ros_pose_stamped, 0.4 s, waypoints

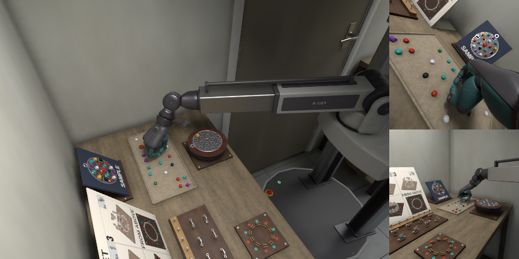R 823 -157 20, 0 0 -100, 87 50 0, 0, tips 18 37 104, 19 58 104, 7 33 77, -8 29 70, -17 31 61. Base. Camera 882 548 828, -21 -69 -69, -96 29 0
pose: {position: {x: 0.8231, y: -0.1575, z: 0.0200}, orientation: {x: -0.501, y: -0.866, z: 0.002, w: 0.002}}
gripper: {position: 0.0000}
thumb: {thumb_x: 0.0178, thumb_y: 0.0365, thumb_z: 0.1042}
index: {index_x: 0.0189, index_y: 0.0576, index_z: 0.1040}
middle: {middle_x: 0.0069, middle_y: 0.0330, middle_z: 0.0767}
ring: {ring_x: -0.0079, ring_y: 0.0291, ring_z: 0.0696}
little: {little_x: -0.0167, little_y: 0.0308, little_z: 0.0614}
base: {forward: 0.0000, left: 0.0000, turn_left: 0.000}

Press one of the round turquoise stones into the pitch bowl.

pose: {position: {x: 0.7603, y: -0.1568, z: 0.0632}, orientation: {x: -0.501, y: -0.866, z: -0.001, w: 0.003}}
thumb: {thumb_x: 0.0177, thumb_y: 0.0376, thumb_z: 0.1030}
index: {index_x: 0.0201, index_y: 0.0553, index_z: 0.1022}
middle: {middle_x: 0.0067, middle_y: 0.0338, middle_z: 0.0772}
ring: {ring_x: -0.0081, ring_y: 0.0292, ring_z: 0.0680}
little: {little_x: -0.0165, little_y: 0.0306, little_z: 0.0626}
base: {forward: -0.0003, left: -0.0001, turn_left: 0.000}
